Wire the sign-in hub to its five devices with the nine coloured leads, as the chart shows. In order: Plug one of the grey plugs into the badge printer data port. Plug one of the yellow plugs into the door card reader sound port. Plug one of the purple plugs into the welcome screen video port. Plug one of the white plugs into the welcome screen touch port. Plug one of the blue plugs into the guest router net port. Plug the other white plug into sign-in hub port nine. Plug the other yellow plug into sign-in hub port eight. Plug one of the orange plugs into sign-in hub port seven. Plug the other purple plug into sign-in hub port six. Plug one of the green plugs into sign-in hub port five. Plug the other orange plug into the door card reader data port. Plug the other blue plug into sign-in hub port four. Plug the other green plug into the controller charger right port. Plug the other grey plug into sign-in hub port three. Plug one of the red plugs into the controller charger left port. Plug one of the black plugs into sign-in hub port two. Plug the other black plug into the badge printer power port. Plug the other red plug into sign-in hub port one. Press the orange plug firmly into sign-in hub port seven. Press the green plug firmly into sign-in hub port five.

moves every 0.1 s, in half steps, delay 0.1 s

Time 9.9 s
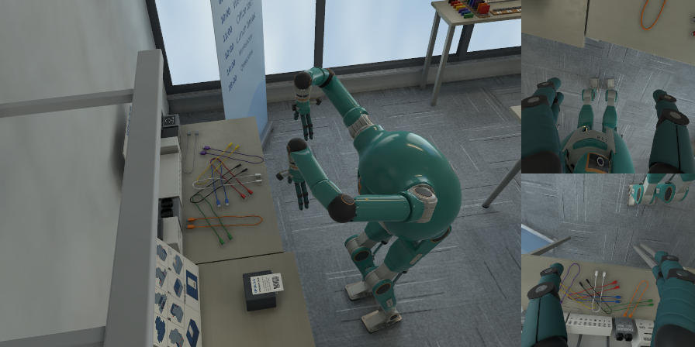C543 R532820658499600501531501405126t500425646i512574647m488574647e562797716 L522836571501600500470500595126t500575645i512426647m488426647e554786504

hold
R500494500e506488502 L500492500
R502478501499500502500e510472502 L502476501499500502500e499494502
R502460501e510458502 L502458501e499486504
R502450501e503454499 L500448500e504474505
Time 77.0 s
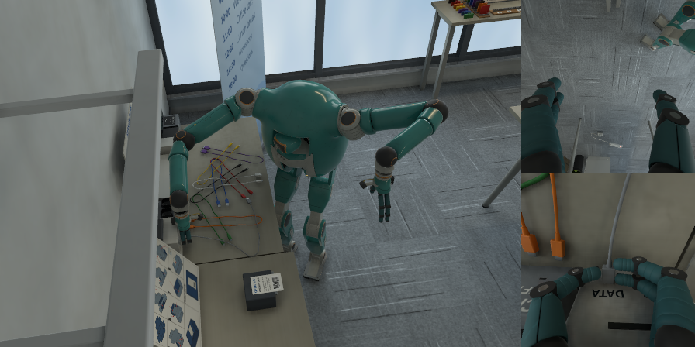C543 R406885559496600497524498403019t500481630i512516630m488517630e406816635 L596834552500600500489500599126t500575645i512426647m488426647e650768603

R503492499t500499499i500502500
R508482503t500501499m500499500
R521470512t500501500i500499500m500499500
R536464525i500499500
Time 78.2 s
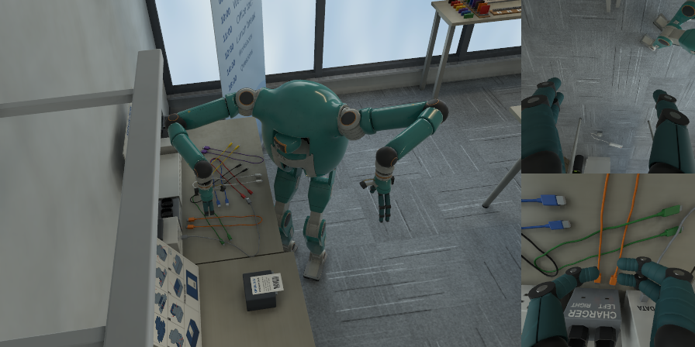C543 R430872588496600498524499403022t500480629i512519630m488519630e396808654 L596834552500600500489500599126t500575645i512426647m488426647e650768603

R517494524503500499500
hold
hold
hold
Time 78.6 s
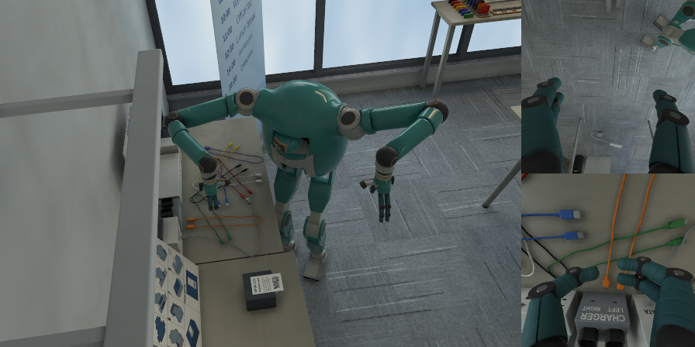C543 R433871592496600499524500403022t500480629i512519630m488519630e395807656 L596834552500600500489500599126t500575645i512426647m488426647e650768603

R500500500 B500500499
B500501495
B500501487
B499502477
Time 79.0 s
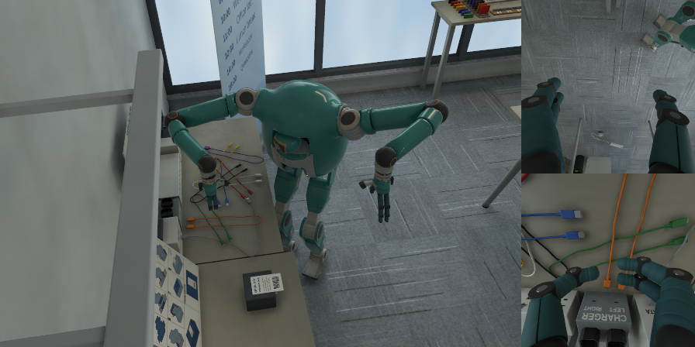C543 R432871593496600499523500403022t500480629i512519630m488519630e395807657 L595834551500600500490500599126t500575645i512426647m488426647e650768602

B499503468
B498503459
B498504451
B498505444
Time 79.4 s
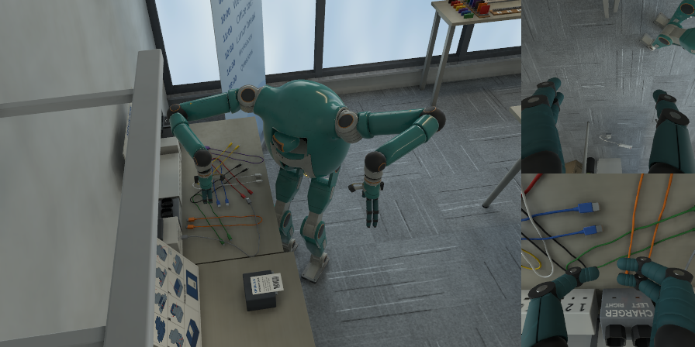C543 R426871604496600500512500401022t500480629i512519630m488519630e395807670 L584834545500600500501500600126t500575645i512426647m488426647e645768592

B498505438
B498505433
B497506427
B497507423
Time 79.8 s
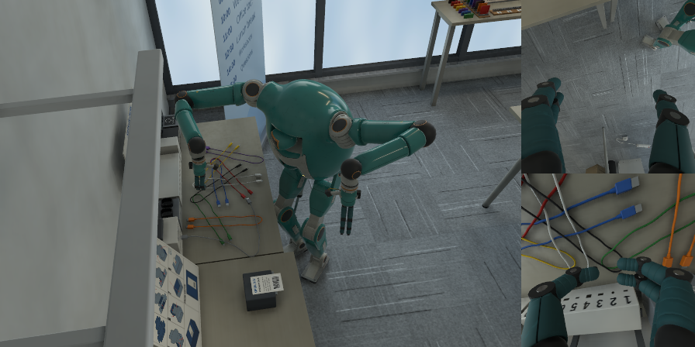C543 R418871626496600500493500400022t500480629i512519630m488519630e400807695 L561834538500600500520500598126t500575645i512426647m488426647e631768572

B497507421
B497506420
B497506420
B498507421
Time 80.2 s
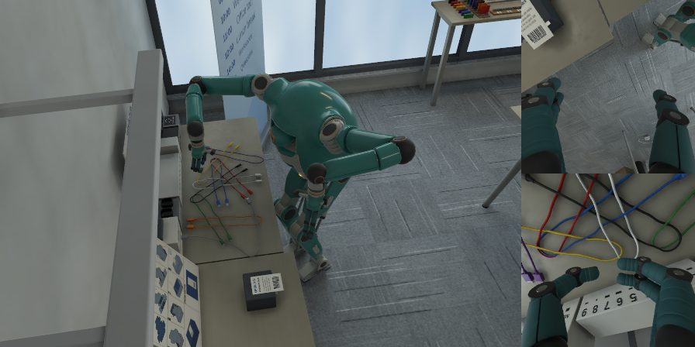C543 R414871655497600501469500405022t500480629i512519630m488519630e414807726 L532834535500600500543500590126t500575645i512426647m488426647e608768552

B498507423
B497506425
B497505429
B498505436
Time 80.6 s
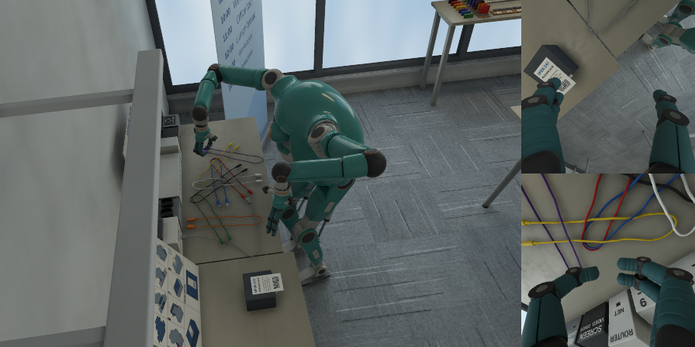C543 R417871683497600502448500415022t500480629i512519630m488519630e433807753 L504834538500600500563500578126t500575645i512426647m488426647e581768537

B498505442
B498504449
B498504456
B499503464
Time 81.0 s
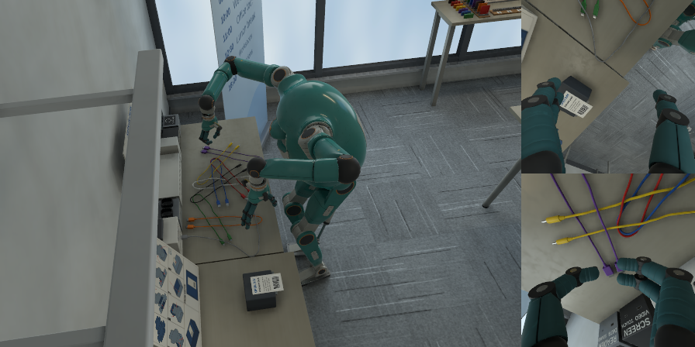C543 R423871703497600502434500425022t500480629i512519630m488519630e452807770 L484834545500600500575500566126t500575645i512426647m488426647e559768531

B499502473
B499501483
B500501493
hold
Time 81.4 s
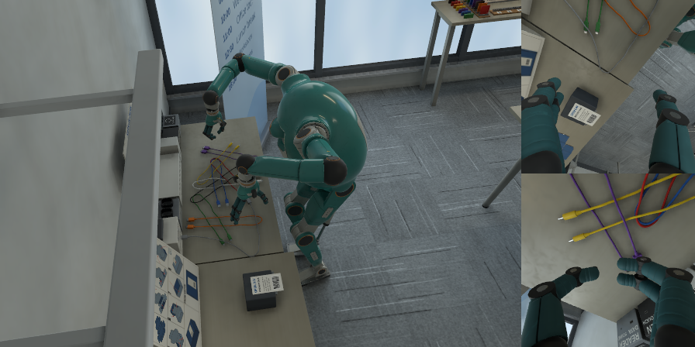C543 R427871711498600503429500430022t500480629i512519630m488519630e462807776 L476834549500600500580500560126t500575645i512426647m488426647e548768529

hold
hold
hold
R518500503502520501500
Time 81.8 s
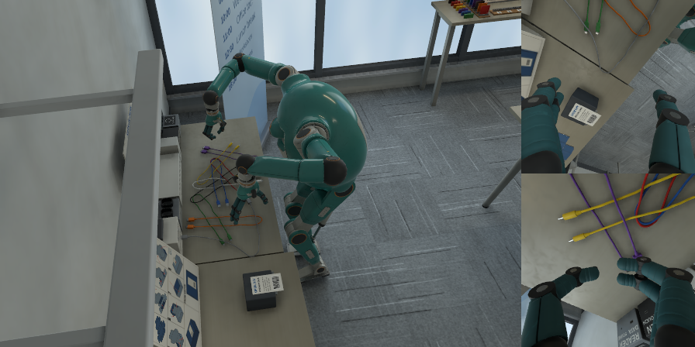C543 R427871710498600503429500430022t500480629i512519630m488519630e462807776 L476834549500600500580500561126t500575645i512426647m488426647e548768529

R535502502502542501500
R544504504502562501500
R545508505503576502500
R544514504505586503500
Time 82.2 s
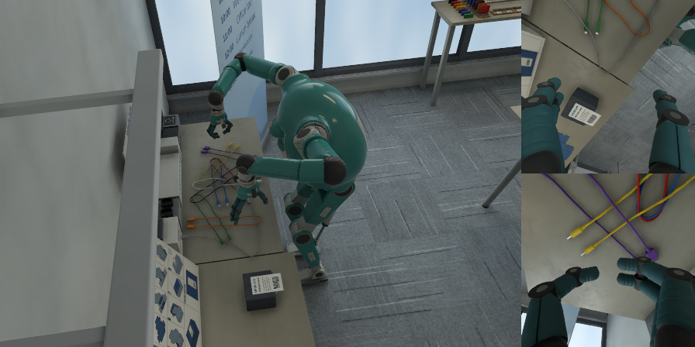C543 R434872711499600504409500460022t500480629i512519630m488519630e464807778 L476834549500600500580500561126t500575645i512426647m488426647e548768529

R538520502503588502500
R535530502503586502500
R532534503503580502500
R526534501502564501500e506516502
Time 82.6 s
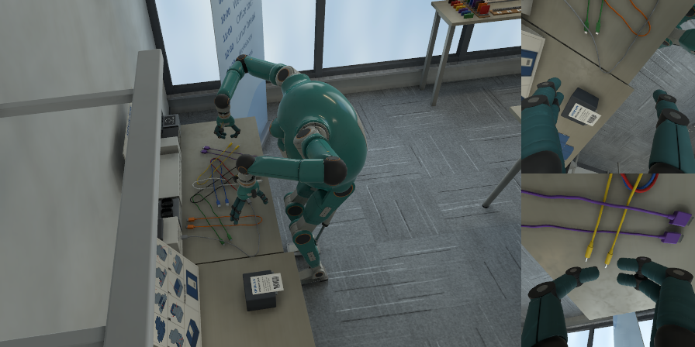C543 R443877712501600506403500523022t500480629i512519630m488519630e466811779 L476834549500600500580500561126t500575645i512426647m488426647e548768529

R519528501502546501500
R512516501503526499500
hold
hold
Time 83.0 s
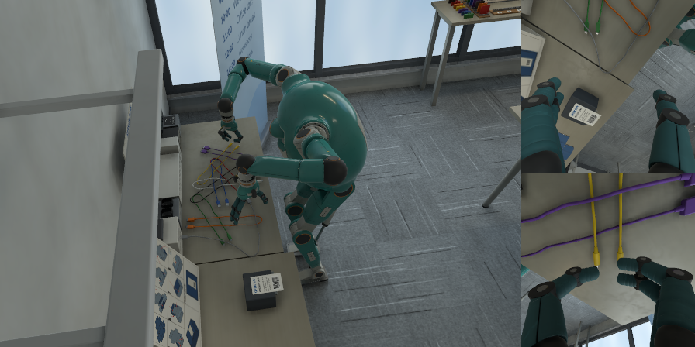C543 R446882712504600506414500550022t500480629i512519630m488519630e467814779 L476834549500600500580500561126t500575645i512426647m488426647e548768529

hold
hold
R488496506
R479494510497498501500
R479502510
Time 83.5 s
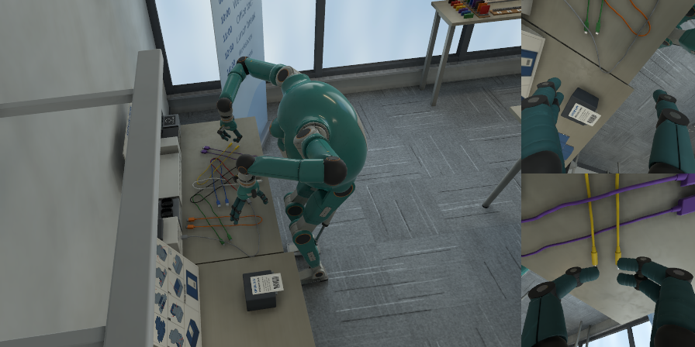C543 R445881713504600506413500550022t500480629i512519630m488519630e467814779 L476834549500600500580500561126t500575645i512426647m488426647e548768529

R485512507500498500500
hold
hold
R500500500
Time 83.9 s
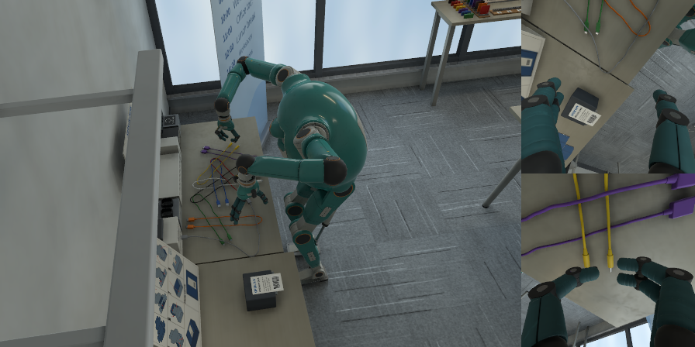C543 R442883714503600506413500549022t500480629i512519630m488519630e468814780 L476834549500600500580500561126t500575645i512426647m488426647e548768529

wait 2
R500524500
R498546499t500503498i500498499m500498499
R500550500t500501500i500499500m500499500
R497536501t500503499i500497499m500497499
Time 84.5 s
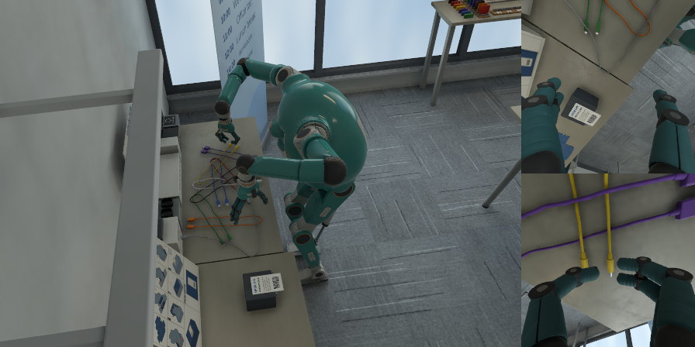C543 R442888714504600506413500549021t500480629i512519630m488519630e468816779 L476834549500600500580500561126t500575645i512426647m488426647e548768529

R491520506t500505498i500496498m500496498
R485506507t500499500i500500501m500500501
R489504505t500501500i500499500m500498500
R497506501t500503499i500497499m500497499
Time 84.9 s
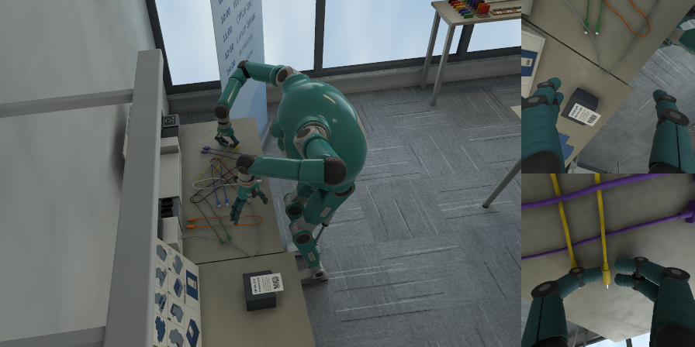C543 R440893715503600506413500549015t500484628i512516629m488516629e468819779 L476834549500600500580500560126t500575645i512426647m488426647e548768529

R504508498t500506498i500495498m500495498
R504510498t500499502i500500501m500501501
Ri500502502
Rt500495503
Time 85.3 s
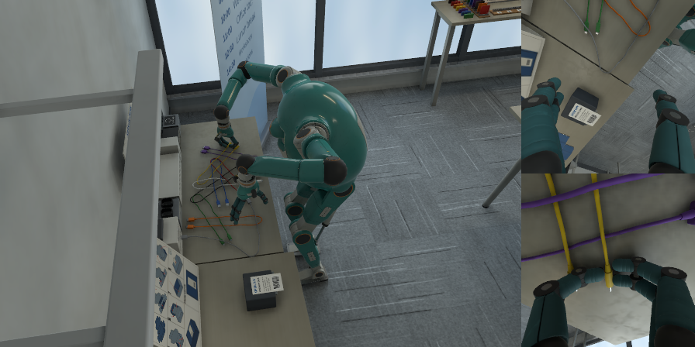C543 R440894715503600506413500549009t500487627i512513628m488513629e468820779 L476834549500600500580500561126t500575645i512426647m488426647e548768529

Ri500504503
hold
Rt500497502i500505503
Rt500497502i500505504
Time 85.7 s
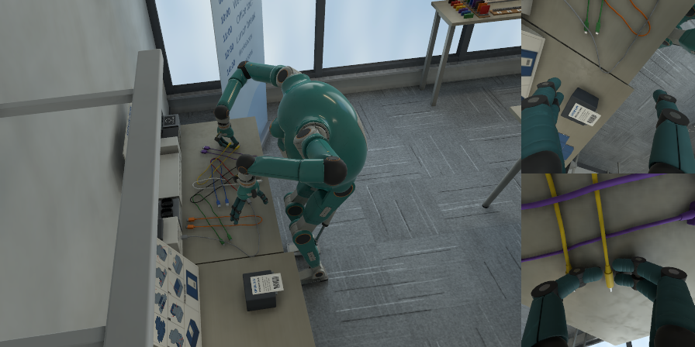C543 R440894714503600506413500549013t500484629i512513629m488515630e468820779 L476834549500600500580500561126t500575645i512426647m488426647e548768529

Rt500496502i500506504
R503504502501496498500
R505502503501490498500t500497502i500506504
R505504503501492498500i500506504
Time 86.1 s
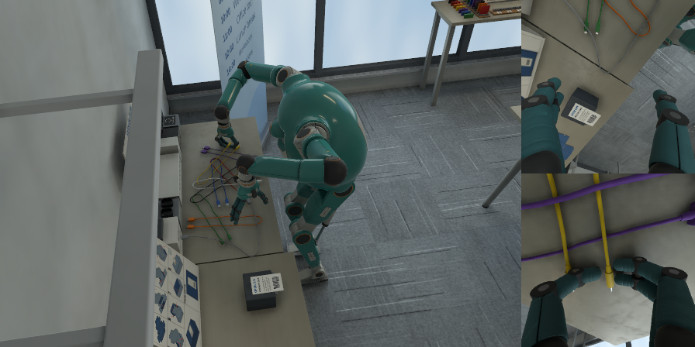C543 R440894714503600506412500548016t500482629i512515629m488515630e468820779 L476834549500600500580500561126t500575645i512426647m488426647e548768529

R502506504i500505504
hold
Rt500501501i500502503m500499500
Rt500505500i500496501m500495500
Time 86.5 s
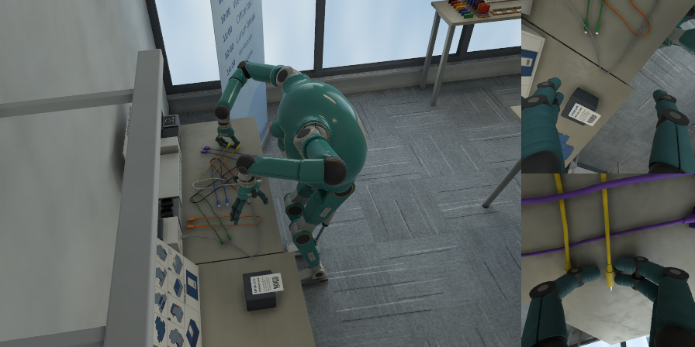C543 R440894714503600506410500544017t500481630i512516630m488515630e468819779 L476834549500600500580500561126t500575645i512426647m488426647e548768529

hold
Rt500505499i500495500m500495500
Rt500504500i500496501m500495500
Rt500498500i500496501m500500501
